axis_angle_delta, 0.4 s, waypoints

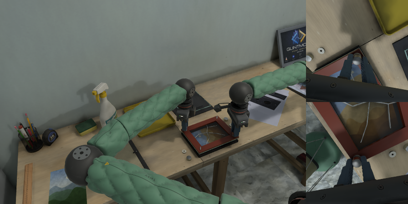R 551 -37 60, 0 0 -100, 95 -32 0, 20. L 693 133 60, 0 0 -100, 70 -71 0, 20. Camera -35 563 844, 75 -29 -60, -42 -90 -9

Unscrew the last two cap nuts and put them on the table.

right position: 0.0 -0.2 1.1; rotation: -0.03 0.06 -1.00 1.0; gripper: 0.0
left position: 0.0 0.2 1.1; rotation: -0.05 0.10 -0.99 0.6; gripper: 0.0
